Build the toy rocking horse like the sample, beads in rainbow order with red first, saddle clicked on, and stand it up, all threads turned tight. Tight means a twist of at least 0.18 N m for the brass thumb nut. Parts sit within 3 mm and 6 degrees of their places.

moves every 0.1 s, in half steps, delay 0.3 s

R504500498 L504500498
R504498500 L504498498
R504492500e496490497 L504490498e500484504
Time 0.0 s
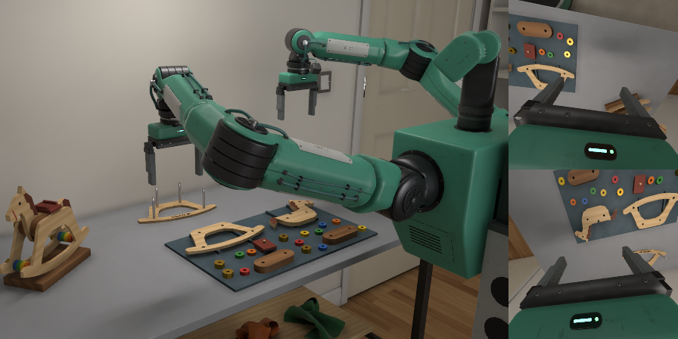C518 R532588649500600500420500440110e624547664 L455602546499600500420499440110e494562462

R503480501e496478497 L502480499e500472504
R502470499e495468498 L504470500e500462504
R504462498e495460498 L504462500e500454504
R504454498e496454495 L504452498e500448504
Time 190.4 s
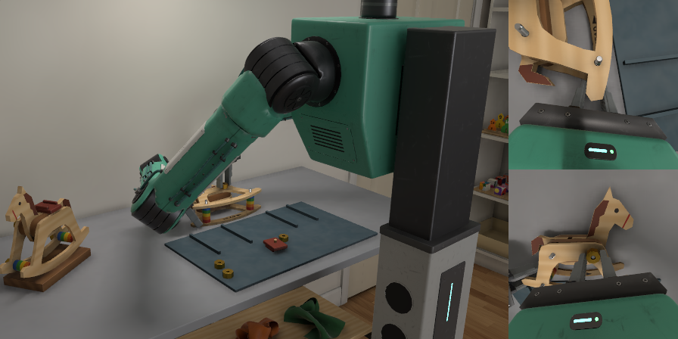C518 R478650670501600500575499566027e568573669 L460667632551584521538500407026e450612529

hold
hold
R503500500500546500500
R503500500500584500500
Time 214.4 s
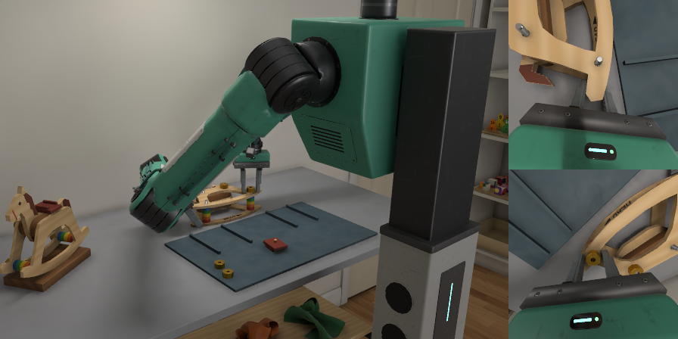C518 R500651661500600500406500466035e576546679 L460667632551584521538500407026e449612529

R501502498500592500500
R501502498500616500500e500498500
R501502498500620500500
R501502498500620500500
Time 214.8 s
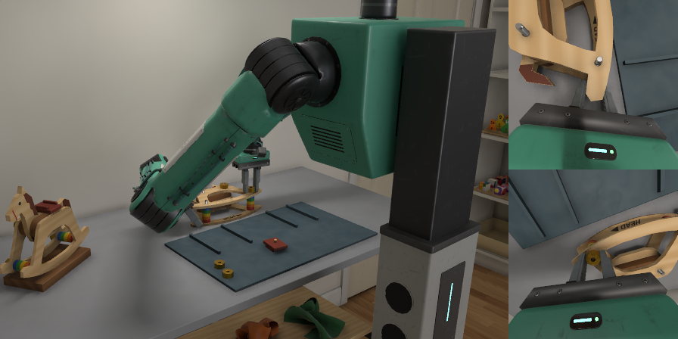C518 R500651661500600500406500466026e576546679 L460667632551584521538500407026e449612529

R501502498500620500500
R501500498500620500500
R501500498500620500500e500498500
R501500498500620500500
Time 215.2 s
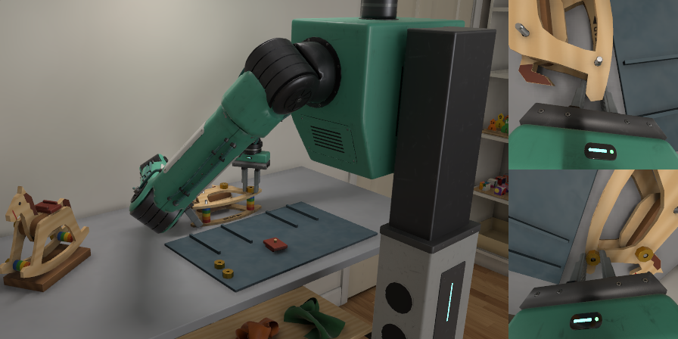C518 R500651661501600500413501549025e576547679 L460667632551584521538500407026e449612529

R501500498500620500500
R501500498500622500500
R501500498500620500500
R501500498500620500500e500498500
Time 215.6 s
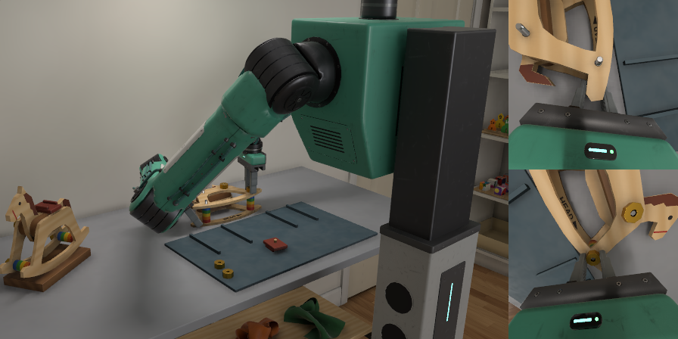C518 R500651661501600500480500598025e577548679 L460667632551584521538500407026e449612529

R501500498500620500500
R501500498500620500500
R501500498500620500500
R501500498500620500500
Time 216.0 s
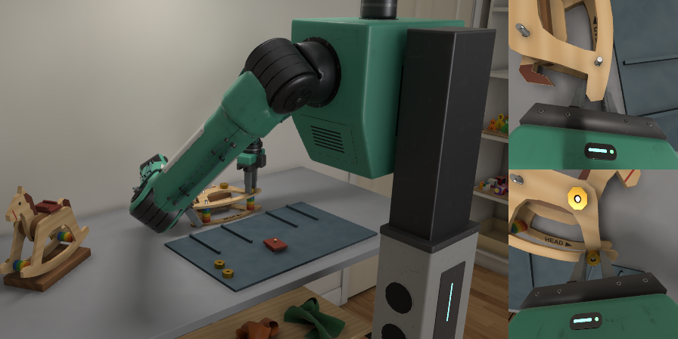C518 R500651661501600500562500578025e577549679 L460667632551584521538500407026e449612529

R501500498500620500500e503504500
R501500498500620500500
R501500498500620500500
R501500498500620500500e504504501
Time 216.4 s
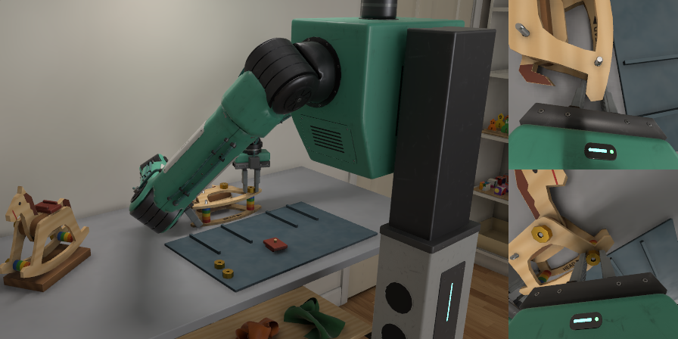C518 R500651661501600500600499504025e578551679 L460667632551584521538500407026e449611529

R501500498500612500500
R501500498500572500500
R501500498500530500500
hold
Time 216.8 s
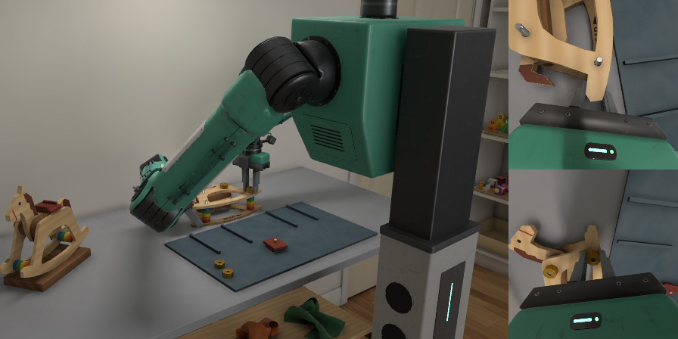C518 R500651661501600500569499427025e579552679 L460667632551584521538500407026e449611529

hold
hold
hold
R501498498
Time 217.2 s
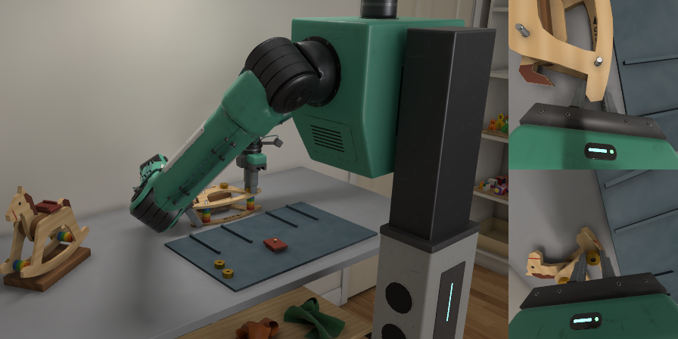C518 R500651661501600500551499414025e579553679 L460667632551584521538500407026e449611529

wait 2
R501498498502450501510
R501498498502402501500e493488500
R501498498500380500500
R503502500500378500500
R503504500500378500500e493490500
R503502500500378500500
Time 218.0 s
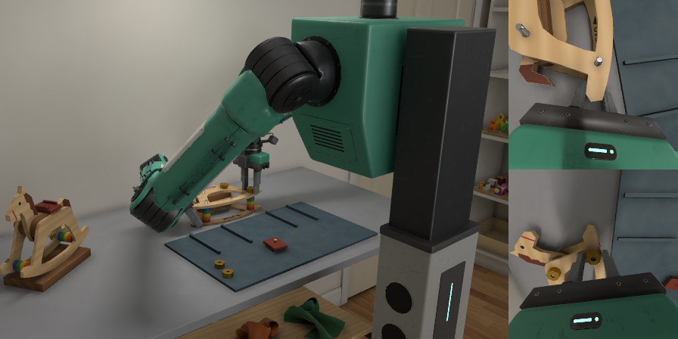C518 R500651661500600500588500453035e579551680 L460667632551584521538500407026e449611529

R501500498500378500500
R502500497500376500500
R501500498502376501500e491490498
R501500498502378501500
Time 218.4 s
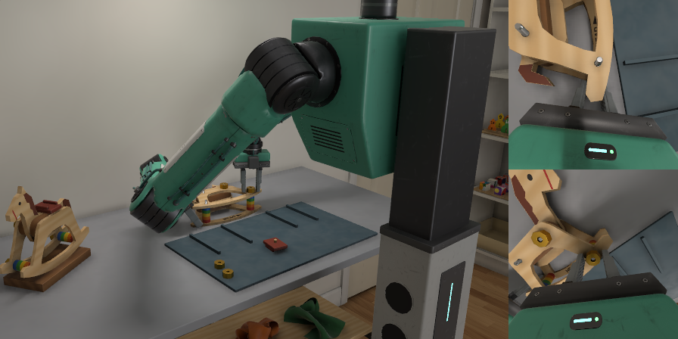C518 R500651661501600499592500538035e578550680 L460667632551584521538500407026e449612529

R500500497500378500500
R501502498500378500500
R501502498500378500500e491492498
R503502500500378500500
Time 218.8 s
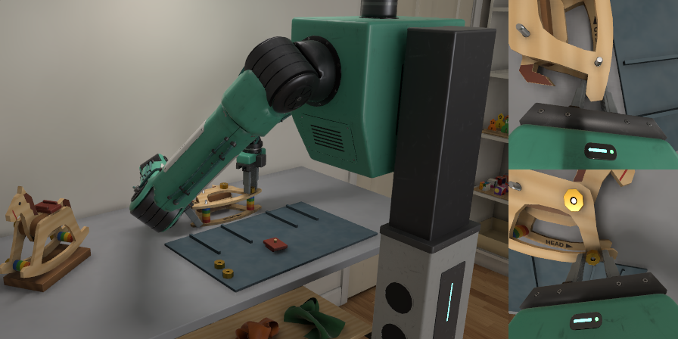C518 R500651661500600500529500596035e577548679 L460667632551584521538500407026e449611529

R501500498500378500500
R501500498500378500500
R501500498502378501500e496492499
R501502498502386501500
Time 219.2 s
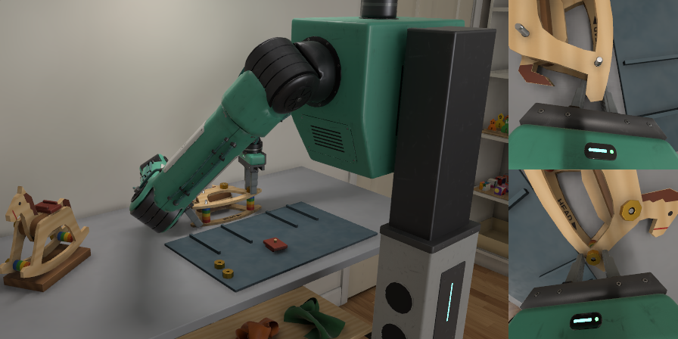C518 R500651661501600500445501584035e577547679 L460667632551584521538500407026e449611529

R500500500500426500500
R503502500498478499481
R503500500500544500500
R503502500500594500500
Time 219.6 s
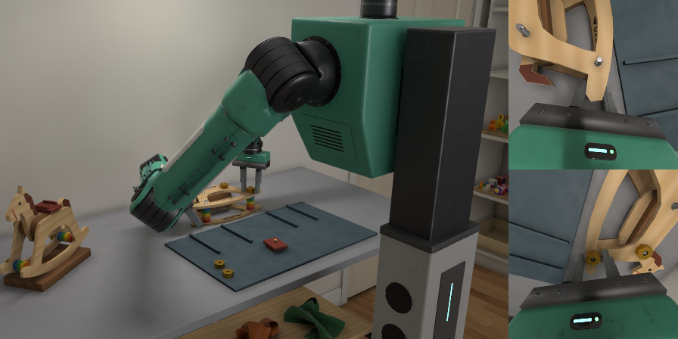C518 R500651661500600500403500524035e576546679 L460667632551584521538500407026e449611529

R501502498500618500500e500498500
R501502498500622500500
R501502498500622500500
R501502498500624500500
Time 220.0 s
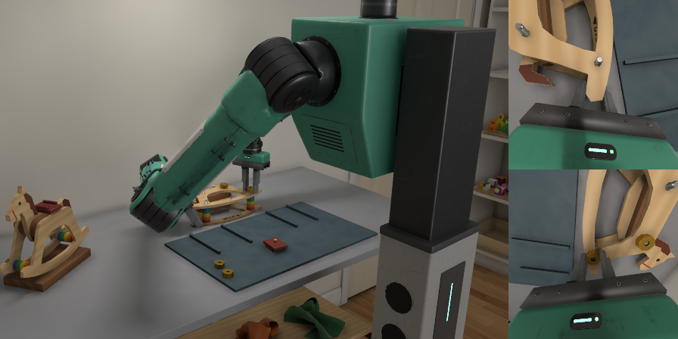C518 R500651661500600500428500570025e576547679 L460667632551584521538500407026e449611529

R501500498500624500500e500502500
R501500498500622500500
R501500498500622500500
R501500498500622500500
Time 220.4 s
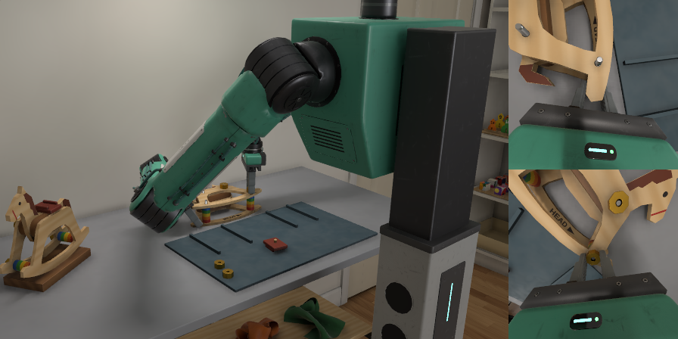C518 R500651661500600500508500600025e577548679 L460667632551584521538500407026e449612529

R501500498500622500500e504502501
R501500498500624500500
R501500498500622500500
R501500498500622500500e503504500
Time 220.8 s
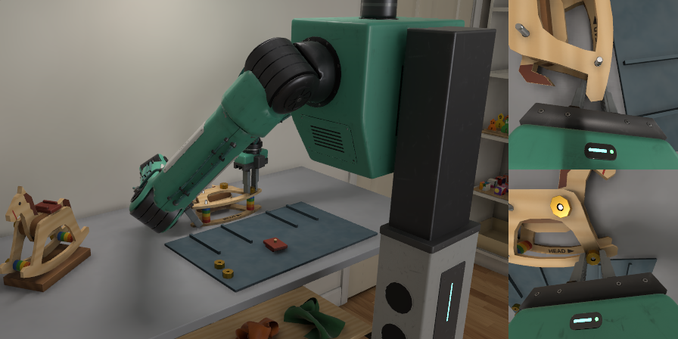C518 R500651661501600500582500558025e578549679 L460667632551584521538500407026e449612529

R501500498500622500500
R501500498499624502500e500502500
R501500498500624500500
R501500498500614500500
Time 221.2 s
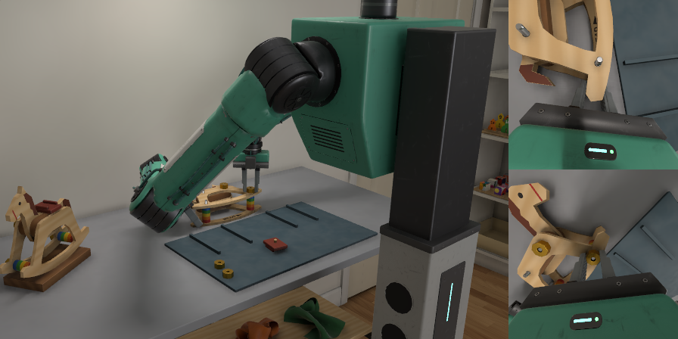C518 R500651661501600500599499485025e578550679 L460667632551584521538500407026e449611529

R503500500500574500500
hold
hold
R501500498500500500500
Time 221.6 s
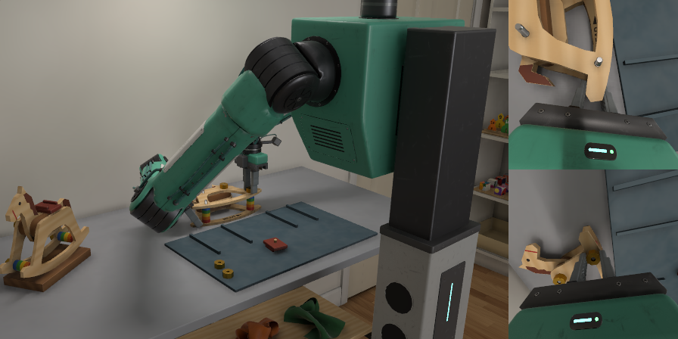C518 R500651661501600500553499415025e579552680 L460667632551584521538500407026e449611529

hold
R501500498500492500510
R501500498500452500500
R501500498500408500500
R501500498500382500500e493486500
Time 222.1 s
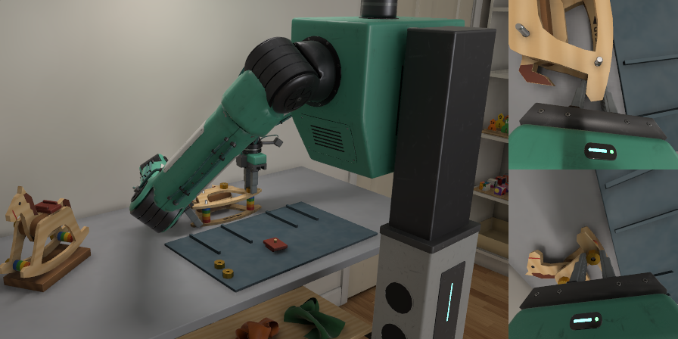C518 R500651661501600500553499415026e579552679 L460667632551584521538500407026e449611529

R501502498502378501500
R501502498502378501500
R502502497500378500500
R501500498500378500500e493486500
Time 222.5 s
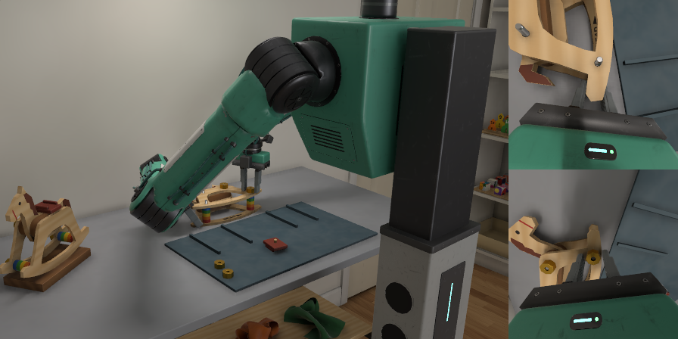C518 R500651661500600500596500474035e578550679 L460667632551584521538500407026e449611529

R501500498500376500500
R501500498500376500500
R501502498500378500500
R503502500500378500500
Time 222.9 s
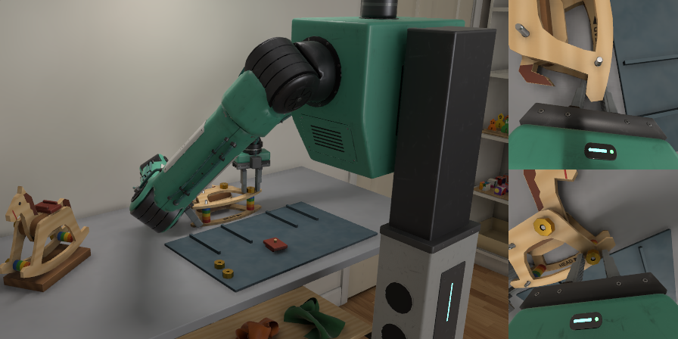C518 R500651661500600500582500558035e577549679 L460667632551584521538500407026e449612529

R503500500500378500500e496492499
R501500498502378501500
R501500498502378501500
R501502498500378500500e496492499
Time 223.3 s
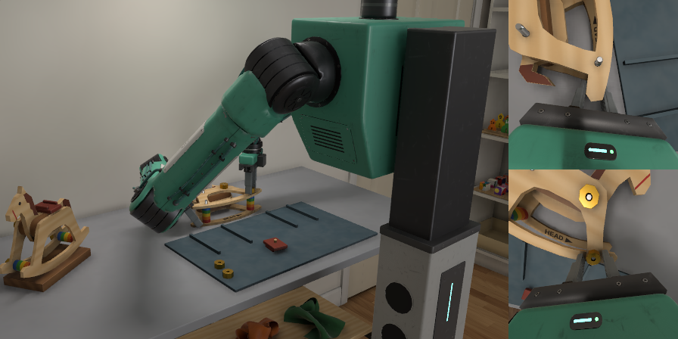C518 R500651661501600499507501600035e577548679 L460667632551584521538500407026e449611529

R500500500500378500500
R500500500500378500500
R503502500500386500500
R503502500500426500500
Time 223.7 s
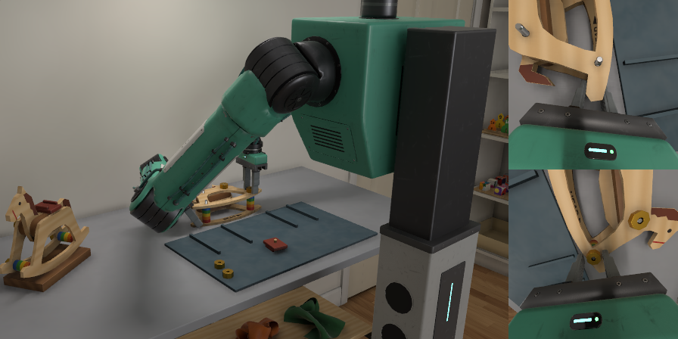C518 R500651661500600500428500569035e576547679 L460667632551584521538500407026e449611529

R501500498500478500481e496490499
R501500498500544500500
R501500498500594500500
R501500498500618500500
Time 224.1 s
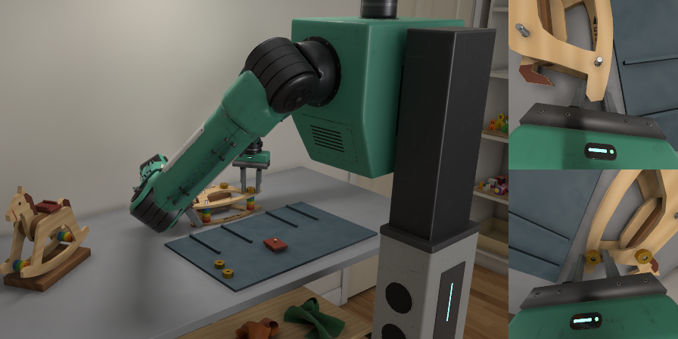C518 R500651661500600500403500522034e576547679 L460667632551584521538500407026e449611529

R501500498500622500500
R501500498500624500500e500498500
R501500498500622500500
R501500498500622500500
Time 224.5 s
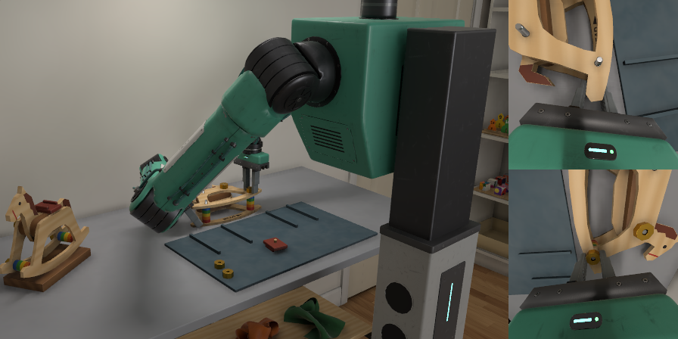C518 R500651661500600500445500583025e577547679 L460667632551584521538500407026e449612529

R501500498500622500500
R501500498500624500500e504502501
R501500498500624500500
R501500498500622500500
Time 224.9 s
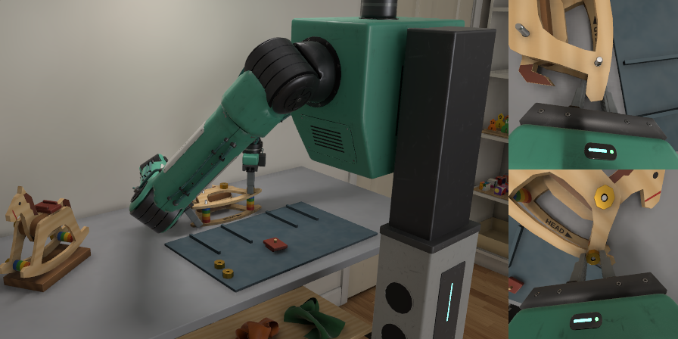C518 R500651661500600500518500598025e577548679 L460667632551584521538500407026e449612529

R501500498500622500500e504500501
R501500498499622502500
R501500498499622502500
R501500498499624502500
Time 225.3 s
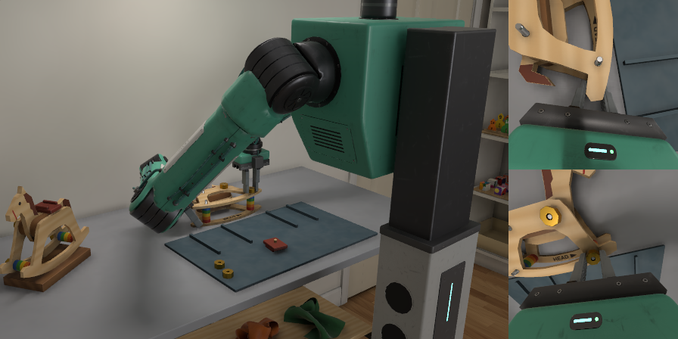C518 R500651661501600500592499538025e578549679 L460667632551584521538500407026e449612529

R501500498500624500500e503506500
R501498498500622500500
R501498498502614501500
R501500498502574501500
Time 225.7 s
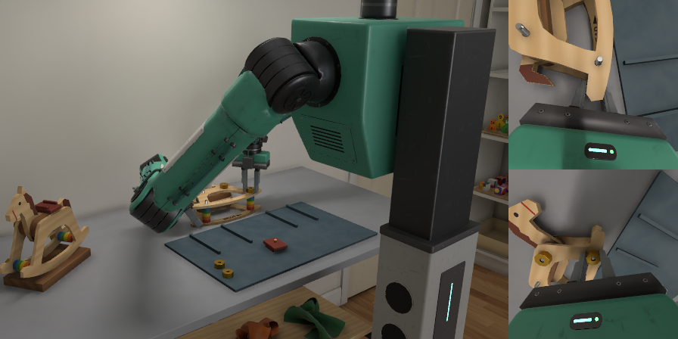C518 R500651661501600500588499453025e579551679 L460667632551584521538500407026e449611529

R501498498502530501500
Re497492500
hold
hold
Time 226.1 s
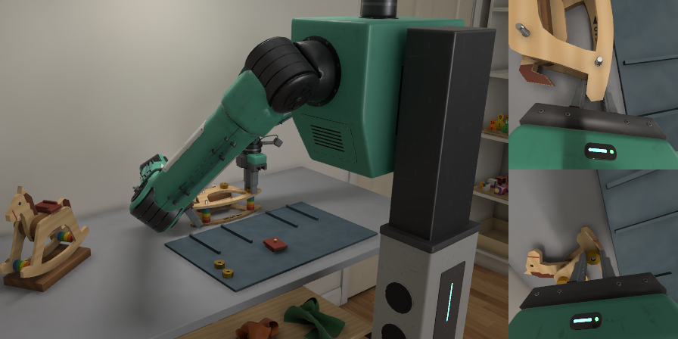C518 R500651661501600500551499414025e579553679 L460667632551584521538500407026e449611529

hold
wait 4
R500498500502450501510
R500498500502402501500
R501498498500380500500e493488500
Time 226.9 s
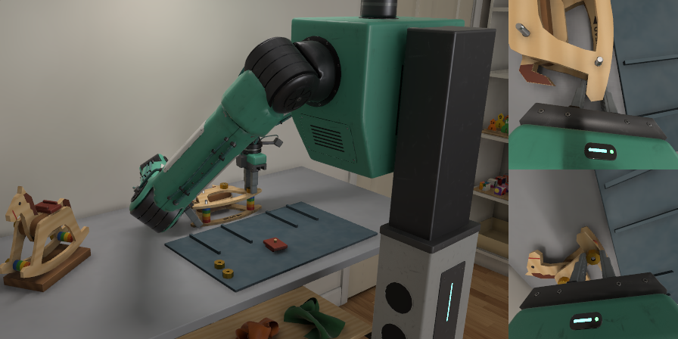C518 R500651661501600500551499414025e579552679 L460667632551584521538500407026e449611529

R504502498500378500500
R503502500500378500500
R503502500500378500500e497488500
R501500498500376500500
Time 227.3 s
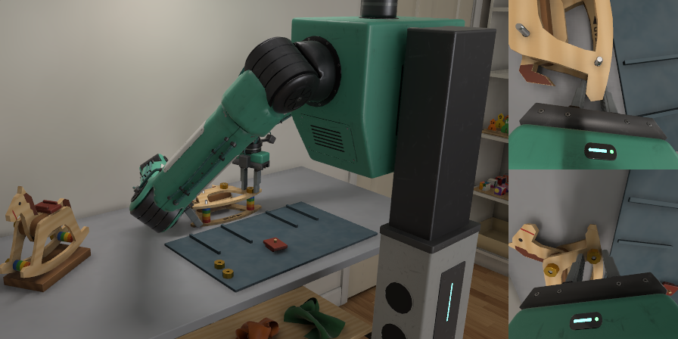C518 R500651661501600500593499463035e578550679 L460667632551584521538500407026e449611529

R501500498502378501500
R500500497500378500500
R501502498500378500500e491488498
R501502498500378500500
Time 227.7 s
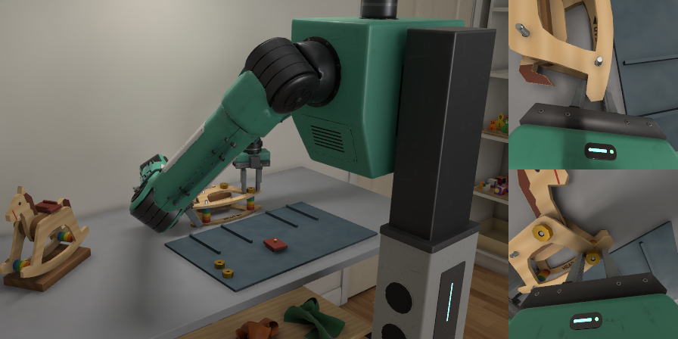C518 R500651661501600500587500549035e578549679 L460667632551584521538500407026e449612529

R501500498500378500500
R501500498500378500500
R503500500500378500500
R503502500500378500500e496492499
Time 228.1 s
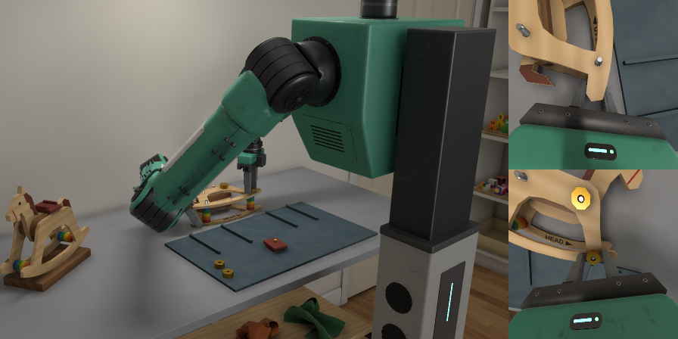C518 R500651661500600500529500596035e577547679 L460667632551584521538500407026e449611529

R503502500500376500500
R500500500500378500500
R501500498500386500500
R501500498500426500500
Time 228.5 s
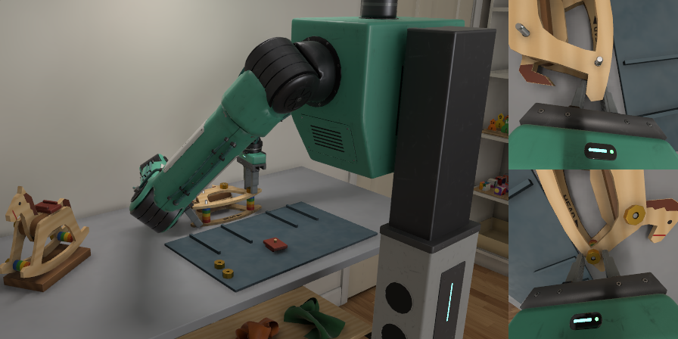C518 R500651661501600500436501577035e576547679 L460667632551584521538500407026e449611529

R501500498500478500486
R501502498500536500500e500494500
R501502498500580500500
R501502498500600500500
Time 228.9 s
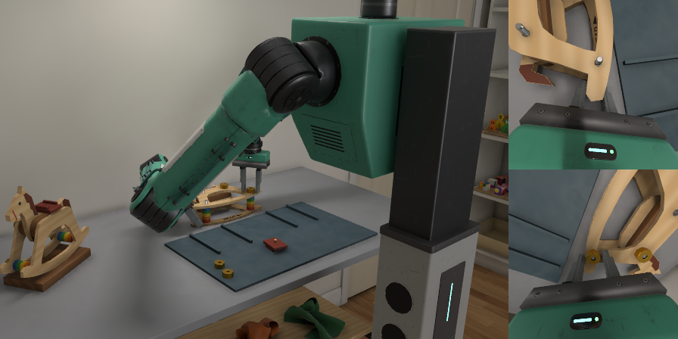C518 R500651661501600500403501522035e576546679 L460667632551584521538500407026e449611529

R501502498500604500500
R501502498502604501493e500500500
R501502498502604501504
R501502498500602500500
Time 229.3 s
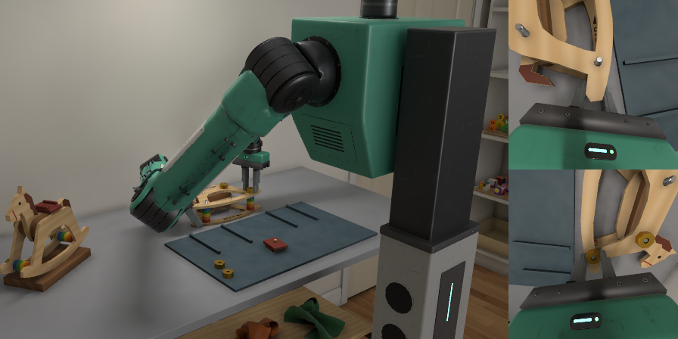C518 R500651661501600500423501563026e576547679 L460667632551584521538500407026e449611529

R501502498499602502500e500502500
R501502498499604502500
R501500498500596500500
R501500498500562500500
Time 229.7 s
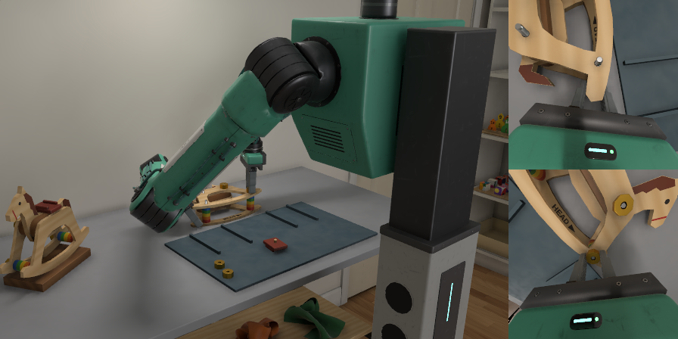C518 R500651661501600500495500600026e577548679 L460667632551584521538500407026e449611529

R501500498500524500500
hold
hold
hold
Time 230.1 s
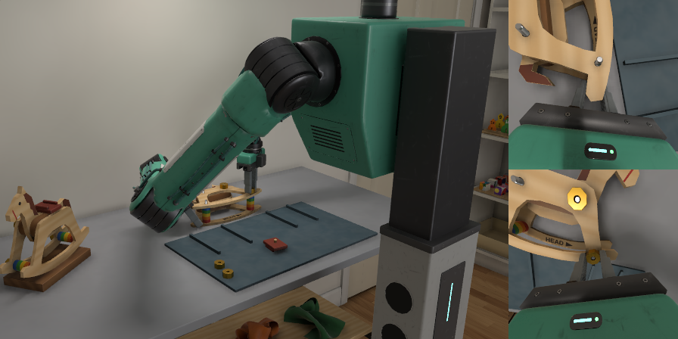C518 R500651661500600500547500588025e577548679 L460667632551584521538500407026e449611529

hold
R501502498
hold
hold
R501502498500546500500
R501502498500584500500
R501502498500568500500
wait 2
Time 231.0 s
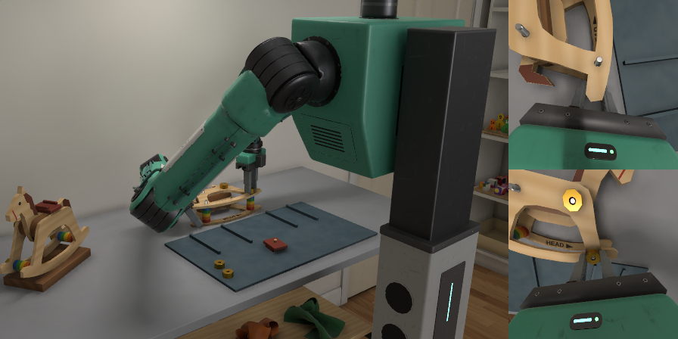C518 R500651661500600500565500576025e578549679 L460667632551584521538500407026e449611529

hold
R501502498500546500500e496496499
R501502498500584500500
R501502498500568500500
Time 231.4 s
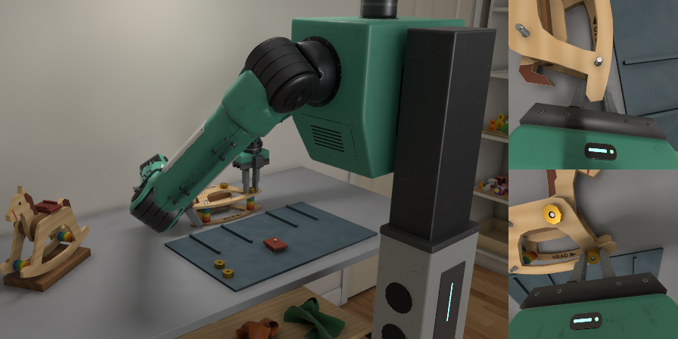C518 R500651661500600500579500561025e578549679 L460667632551584521538500407026e449611529

R501502498500528500500
hold
hold
R503502500500548500500
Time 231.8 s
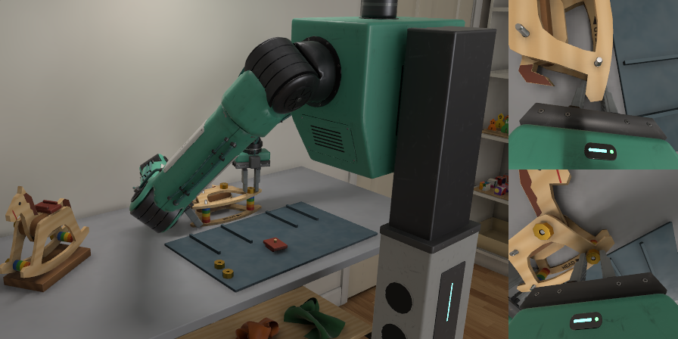C518 R500651661500600500597500526025e578549679 L460667632551584521538500407026e449611529

R503502500500586500500
R503502500500568500500e500498500
R501502498500528500490
R501502498500506500490
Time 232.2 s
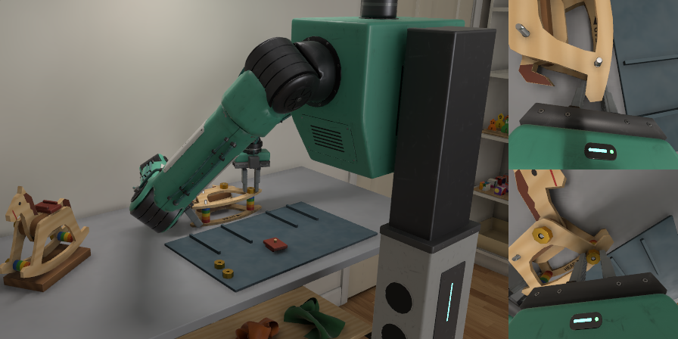C518 R500651661500600500600500504027e579550680 L460667632551584521538500407026e449611529

hold
hold
hold
R498502499500500500510
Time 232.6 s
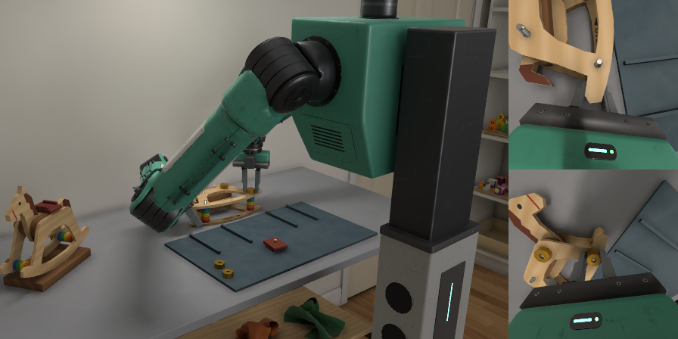C518 R500651661500600500599499484027e578550680 L460667632551584521538500407026e449611529

hold
R501500498
hold
hold
hold
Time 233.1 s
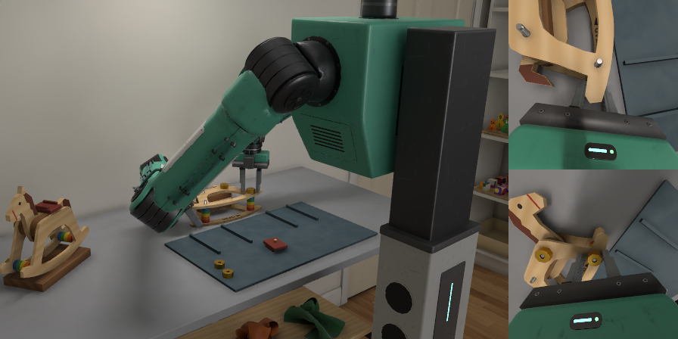C518 R500651661501600499599499484037e578550679 L460667632551584521538500407026e449611529

R501490498 L500498497500500500519
R501478498502498501500 L495494496
R503466500499486502500 L488478493
R506464505495468504508 L480462490
R511474509491442508500 L470440487
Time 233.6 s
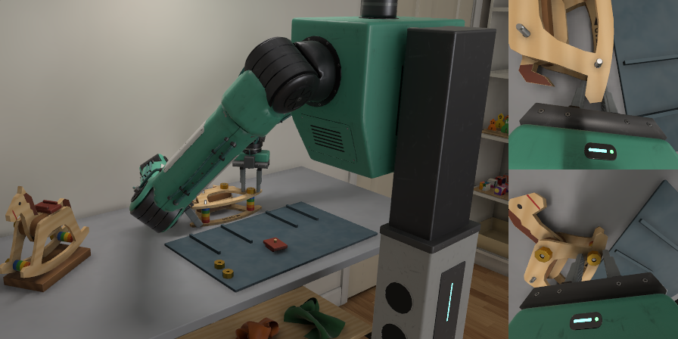C518 R500650661500600500599499484037e579548680 L460667632551584521538500407041e448611528

R511488511489422514500 L468426483
R515500514490410520500 L475414481499502502500
R515502514490404523500 L489416474499504504500
R516504512493402525500 L511436450498506509500
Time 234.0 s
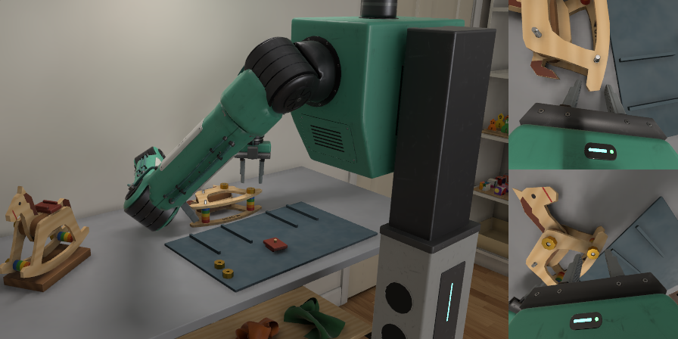C518 R501643662498600496600503506045e583546681 L456659630551584521538500407045e446609526

R513502513495402529500e542518504 L528464421498508516489
R515502514497404533500e540518503 L546496394499512522500
R515500514500404536500 L554516380496514525500
R516502512502406537500 L558528375495514526500
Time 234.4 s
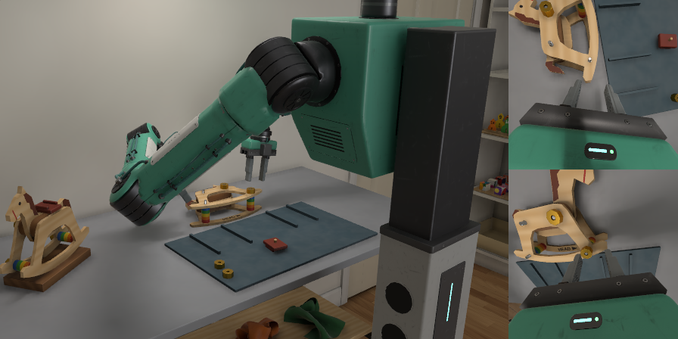C518 R504644665488598483567521572045e595551683 L453642622547586519535501406045e439604516

R515502514504408541500 L555530376495516526500
R516504515506410545500 L555534376493516525500e494482412
R515502514508410546500 L555534376493516525500
R513502513510414546500 L555534376492516524500
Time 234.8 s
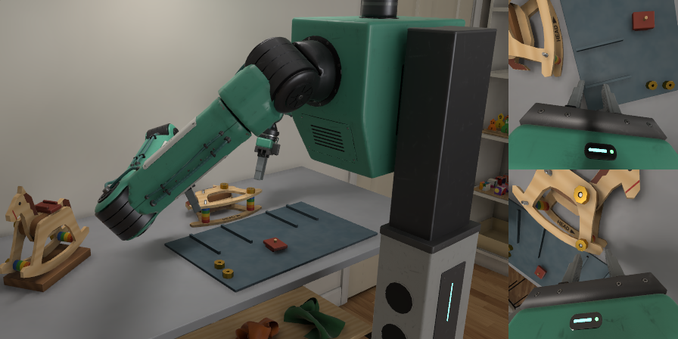C518 R507643668479593471500530595045e605556683 L464644598531594514526505404034e438603495

R513500513510422546500 L555532376492516524500
R511502509509440537500 L553530382492516524500
R508502506508462526500 L550526389491514521500
R503502502503482512500 L536520417492510517500
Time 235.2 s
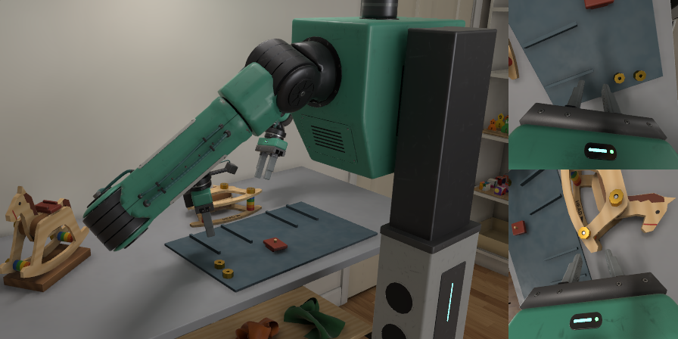C518 R509644671471587460437514576045e612563682 L475651572515599506514504401034e439599478

L523514444496506512500
R500502497500498500500 L511508473498504506500
hold
hold
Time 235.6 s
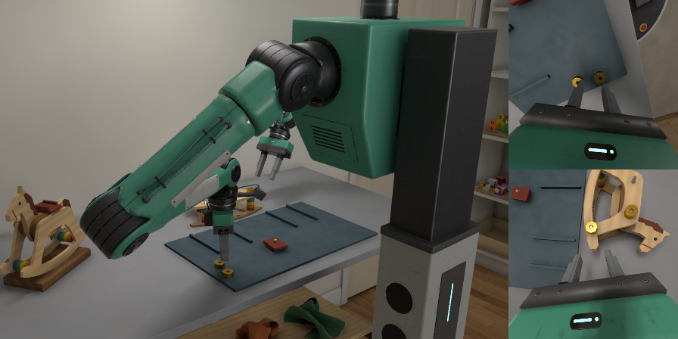C518 R511644673467583455419500559045e614566681 L484655552500600501504501400034e441597468

L502502501
hold
hold
hold
